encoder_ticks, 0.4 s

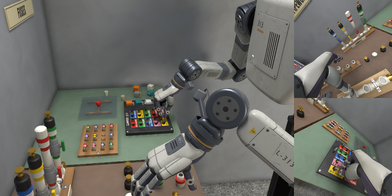R joints -19 34 -9 135 9 -75 35, 377 -256 51, -1 0 -100, 100 -8 -1, 0, tips 15 39 124, 17 52 125, 7 43 74, -10 40 66, -21 39 59. L joints 16 53 -11 130 41 -89 37, 471 298 203, 0 1 -100, -100 0 0, 96, tips 15 12 123, 21 -106 124, 4 -106 125, -13 -107 122, -28 -104 102. Torso joints 752. Base. Camera 557 707 629, -10 -88 -46, -99 11 0
1836,2440,1943,3583,2150,1193,2448,0,15,39,124,17,52,125,7,43,74,-10,40,66,-21,39,59,2226,2655,1920,3532,2516,1037,2472,96,15,12,123,21,-106,124,4,-106,125,-13,-107,122,-28,-104,102,752,0,0,2048

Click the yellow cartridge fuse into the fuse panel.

1825,2430,1932,3547,2132,1236,2446,0,16,49,121,18,43,122,7,43,71,-10,40,63,-21,39,57,2230,2653,1916,3530,2515,1035,2472,96,15,12,123,21,-106,124,4,-106,125,-13,-107,122,-28,-104,102,752,0,0,2048
